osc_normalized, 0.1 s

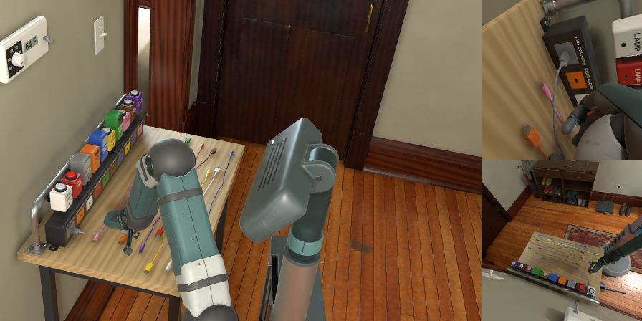R 341 -516 56, -24 -50 -83, 91 -42 0, 16, tips 17 25 107, 17 69 108, 6 44 74. Base. Camera 95 799 1216, -4 -83 -55, -99 -2 11

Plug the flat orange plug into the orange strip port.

[0.009, -0.028, -0.022, 0.006, -0.002, -0.003, 0.69, 0.000, 0.000, 0.000, 0.000, 0.000, 0.000, 0.000, 0.000, 0.000, 0.000, 0.000, 0.000]
